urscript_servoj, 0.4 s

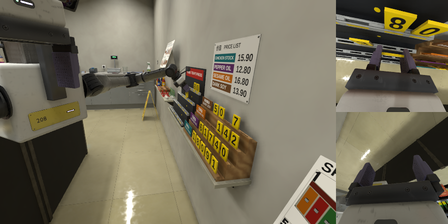R joints 141 41 -123 85 -55 97 -144, 518 -294 421, 0 0 -100, 0 -100 0, 94. L joints 133 96 -117 96 65 -70 34, 454 696 254, 57 35 -74, 53 -85 1, 45. Torso joints 255. Base. Camera 757 -416 454, -35 88 -31, 93 38 2
servoj([2.4541, 0.7172, -2.1418, 1.4901, -0.9537, 1.7008, -2.5185]) # right
rq_move(0) # right
servoj([2.3166, 1.6718, -2.0442, 1.6775, 1.1365, -1.2233, 0.5916]) # left
rq_move(132) # left
set_torso([0.255])
set_base([0.000, 0.000, 0.0000])

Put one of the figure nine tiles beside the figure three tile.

servoj([2.4528, 0.7166, -2.1420, 1.4892, -0.9539, 1.7002, -2.5185]) # right
servoj([2.2713, 1.6241, -2.0732, 1.5970, 1.1533, -1.1405, 0.5873]) # left
rq_move(159) # left
set_base([0.000, 0.000, 0.0002])
